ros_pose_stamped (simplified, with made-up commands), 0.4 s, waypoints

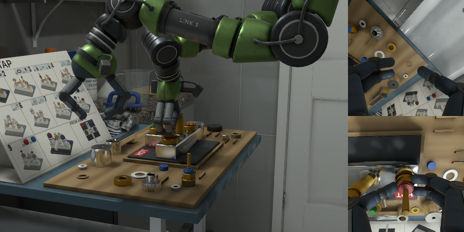R 476 72 83, 0 1 -100, -7 100 1, 20, tips 0 -21 128, 12 17 130, -12 16 129. L 549 304 163, -1 0 -100, 77 64 0, 38, tips 0 28 129, 12 -27 131, -12 -27 131. Base. Camera 52 1174 379, 34 -92 -21, -94 -35 0
right_pose: {position: {x: 0.4764, y: 0.0721, z: 0.0828}, orientation: {x: 0.037, y: -0.999, z: -0.004, w: 0.000}}
right_gripper: {position: 0.0204}
right_thumb: {thumb_x: 0.0000, thumb_y: -0.0209, thumb_z: 0.1285}
right_index: {index_x: 0.0115, index_y: 0.0172, index_z: 0.1299}
right_middle: {middle_x: -0.0115, middle_y: 0.0162, middle_z: 0.1294}
left_pose: {position: {x: 0.5493, y: 0.3042, z: 0.1631}, orientation: {x: -0.422, y: -0.907, z: 0.001, w: 0.002}}
left_gripper: {position: 0.0378}
left_thumb: {thumb_x: 0.0000, thumb_y: 0.0282, thumb_z: 0.1293}
left_index: {index_x: 0.0115, index_y: -0.0268, index_z: 0.1306}
left_middle: {middle_x: -0.0115, middle_y: -0.0266, middle_z: 0.1305}
base: {forward: 0.0000, left: 0.0000, turn_left: 0.000}

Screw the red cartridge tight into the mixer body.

right_pose: {position: {x: 0.4753, y: 0.0720, z: 0.0826}, orientation: {x: 0.521, y: -0.853, z: 0.001, w: 0.001}}
right_gripper: {position: 0.0290}
right_thumb: {thumb_x: 0.0000, thumb_y: -0.0253, thumb_z: 0.1285}
right_index: {index_x: 0.0115, index_y: 0.0217, index_z: 0.1300}
right_middle: {middle_x: -0.0115, middle_y: 0.0202, middle_z: 0.1294}
left_pose: {position: {x: 0.5488, y: 0.3039, z: 0.1635}, orientation: {x: -0.422, y: -0.907, z: 0.001, w: 0.002}}
left_gripper: {position: 0.0380}
left_thumb: {thumb_x: 0.0000, thumb_y: 0.0283, thumb_z: 0.1292}
left_index: {index_x: 0.0115, index_y: -0.0266, index_z: 0.1305}
left_middle: {middle_x: -0.0115, middle_y: -0.0273, middle_z: 0.1304}
base: {forward: 0.0000, left: -0.0001, turn_left: 0.000}
